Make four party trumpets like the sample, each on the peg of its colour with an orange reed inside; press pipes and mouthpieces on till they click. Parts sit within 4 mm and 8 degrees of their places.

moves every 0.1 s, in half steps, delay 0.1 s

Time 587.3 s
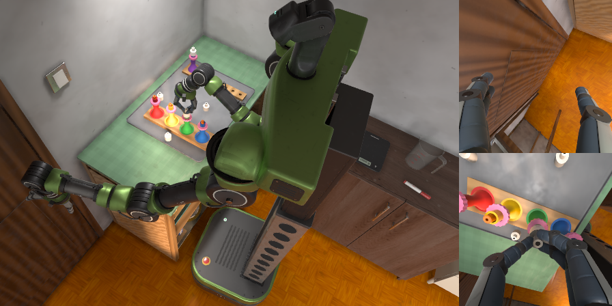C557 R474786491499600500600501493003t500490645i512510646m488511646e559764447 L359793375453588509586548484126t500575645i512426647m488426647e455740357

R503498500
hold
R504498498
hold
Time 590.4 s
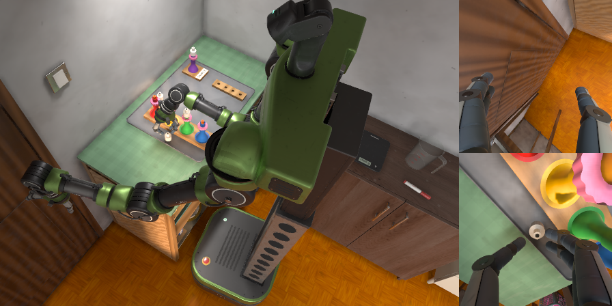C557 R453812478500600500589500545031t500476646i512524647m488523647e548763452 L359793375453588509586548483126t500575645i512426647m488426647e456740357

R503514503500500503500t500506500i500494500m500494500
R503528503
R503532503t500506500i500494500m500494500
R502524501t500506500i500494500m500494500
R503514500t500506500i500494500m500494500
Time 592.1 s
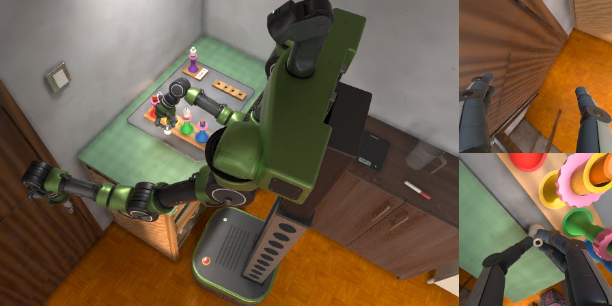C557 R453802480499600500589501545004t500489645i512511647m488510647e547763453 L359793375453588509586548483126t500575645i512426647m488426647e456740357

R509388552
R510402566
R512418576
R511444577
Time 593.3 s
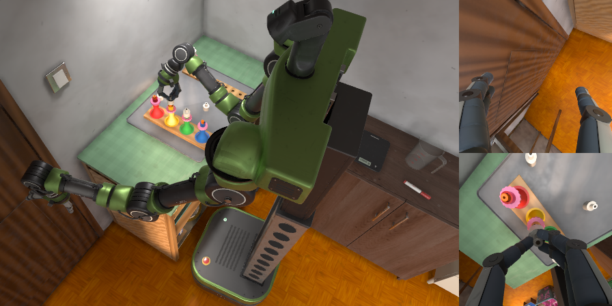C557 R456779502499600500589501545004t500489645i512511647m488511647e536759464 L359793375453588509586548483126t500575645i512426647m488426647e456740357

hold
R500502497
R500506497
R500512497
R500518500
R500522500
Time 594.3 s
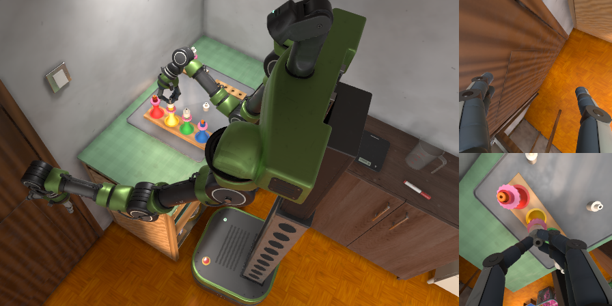C557 R455784502499600500589501545004t500489645i512510647m488510647e537760463 L359793375453588509586548483126t500575645i512426647m488426647e456740357

R503528500
R503528500
hold
R503512500
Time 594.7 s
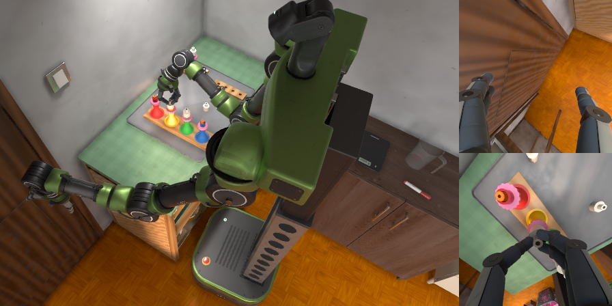C557 R455786501499600500589501545003t500490645i512510646m488510646e538760463 L359793375453588509586548484126t500575645i512426647m488426647e455740357

R504506501
R503500500
R503496500
R503496500
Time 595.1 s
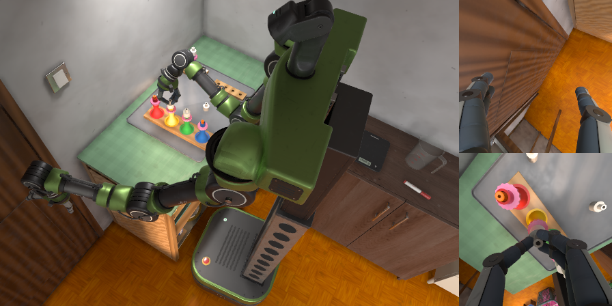C557 R455786501499600500589500545003t500490645i512510646m488510646e538760463 L359793375453588509586548483126t500575645i512426647m488426647e455740357

hold
hold
R503496500
Rt500500499i500500499m500500499
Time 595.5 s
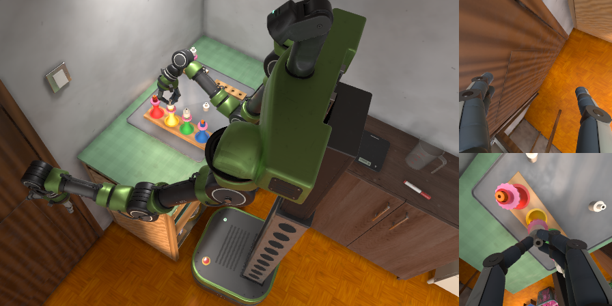C557 R455786501499600500589500545004t500490645i512510647m488510647e538760463 L359793375453588509586548483126t500575645i512426647m488426647e456740357

Rt500492500i500507500m500507500
R503496500t500487500i500512500m500512500
R503492500t500487500i500512500m500512500
R503488500t500492500i500510500m500511500
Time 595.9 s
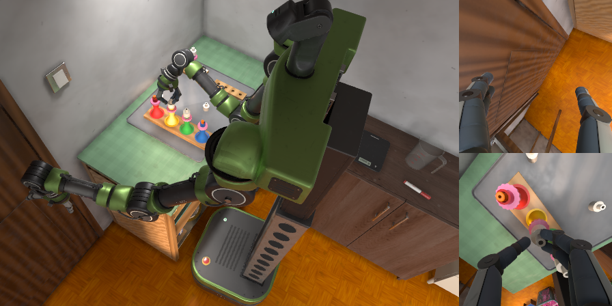C557 R455785502499600500589501545020t500481645i512518647m488518647e538760463 L359793375453588509586548483126t500575645i512426647m488426647e456740357

R500476503i500507500m500507500
R497466510i500505500m500505500
R487462531500502500500
R475470555500504500500i500501500m500501500
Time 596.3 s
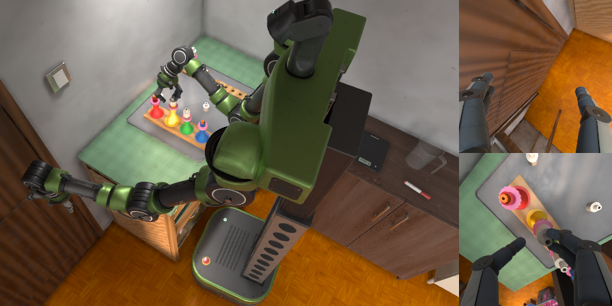C557 R455781503499600500589501545034t500476645i512527647m488527647e536759464 L359793375453588509586548483126t500575645i512426647m488426647e456740357

R464490580i500499500m500499500
R455510596500504500500m500498500
R453532602500504500500i500498500m500497500
R456548599500506500500i500497500
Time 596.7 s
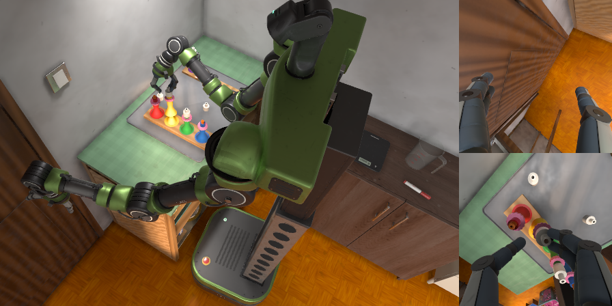C557 R448780516500600500590500543034t500476645i512527647m488526647e529755472 L359793375453588509586548483126t500575645i512426647m488426647e456740357

R458562593500506500500m500498500
R460572587502506501500i500498500
R465584575m500499500
R470592563502504501500
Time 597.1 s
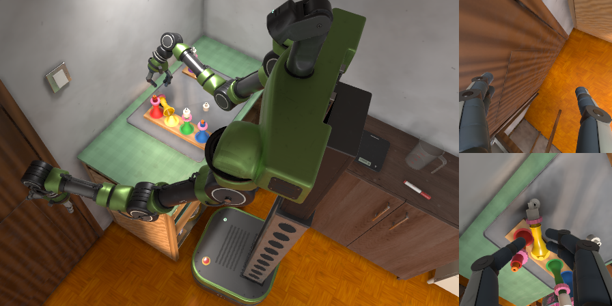C557 R440791532500600499592500540031t500476645i512524647m488524647e521748481 L359793376453588509586548483126t500575645i512426647m488426647e456740357

R480592546502504501500
R487584531502504501500
R496568515
R499550504
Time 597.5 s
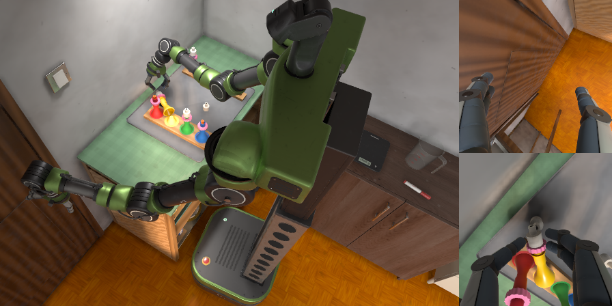C557 R436807540500600499593500538031t500476645i512524647m488523647e516742488 L359793376453588509586548483126t500575645i512426647m488426647e456740357

R501530498502502501500
hold
R501502498
hold
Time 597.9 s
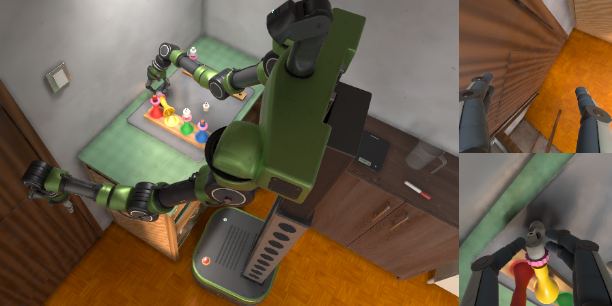C557 R436812541500600499593500537031t500476645i512524647m488523647e515741489 L359793376453588509586548483126t500575645i512426647m488426647e456740357

hold
R503498497502496501500t500492500i500507500m500507500
R502498494502490501500
R502500491500478500500
R502502488500468500500i500503500m500503500
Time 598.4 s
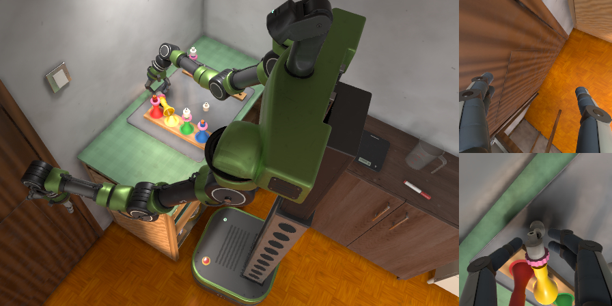C557 R436812540500600500592500540043t500469645i512529647m488529647e515742489 L359793376453588509586548483126t500575645i512426647m488426647e456740357

R503504487501462498500
R502506486502458501500
R502508486502460501500
R502508488500466500500
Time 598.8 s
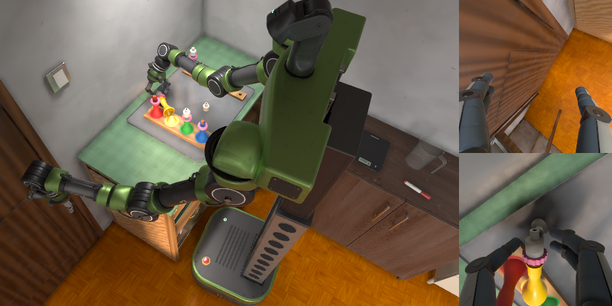C557 R436813539500600501580500560046t500468645i512531647m488530647e513739491 L359793376453588509586548483126t500575645i512426647m488426647e456740357

R502506491500478500500
hold
hold
hold
